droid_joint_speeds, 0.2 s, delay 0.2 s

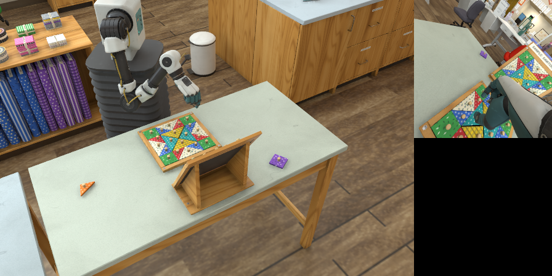R joints 5 16 137 -4 -110 30, 373 -318 156, 0 0 -100, 87 -50 0, 22, tips 15 21 124, 15 73 126, 6 43 73, -10 40 66, -22 39 60. Torso joints 403. Base. Camera 648 -1643 1182, -12 73 -68, 99 14 -2

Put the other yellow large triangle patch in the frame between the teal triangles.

[0.04, -0.02, -0.01, 0.02, -0.01, -0.06, 0.77, 0.000, 0.000, 0.000, 0.000, 0.000, 0.000, 0.000, 0.000, 0.000, 0.000, 0.000, 0.000, 0.000, 0.000, 0.000, 0.000, 0.000, 0.000, 0.00]
